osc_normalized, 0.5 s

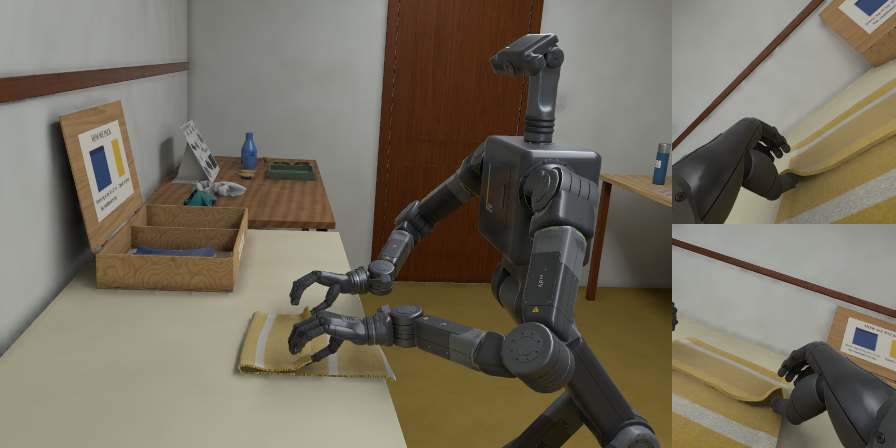R 494 -72 859, 64 41 -65, 71 0 70, 30, tips 15 24 124, 21 69 125, 4 69 125, -13 67 122, -28 68 109. L 503 180 859, 70 3 -71, -71 1 -70, 29, tips 15 -24 124, 21 -69 125, 4 -69 125, -13 -68 122, -28 -70 109. Base. Camera 550 1459 1447, -8 -97 -24, -100 7 5

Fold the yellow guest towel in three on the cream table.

[-0.077, 0.004, 0.029, 0.000, 0.000, 0.000, 0.46, 0.000, 0.008, -0.003, 0.000, 0.000, 0.000, 0.000, 0.000, 0.000, 0.000, 0.000, 0.000, 0.000, 0.000, 0.000, -0.068, 0.001, 0.024, 0.000, 0.000, 0.000, 0.45, 0.000, -0.007, -0.001, 0.000, 0.000, 0.000, 0.001, 0.006, 0.001, 0.000, 0.000, 0.000, 0.000, 0.000, 0.000, 0.000, 0.000, 0.000]
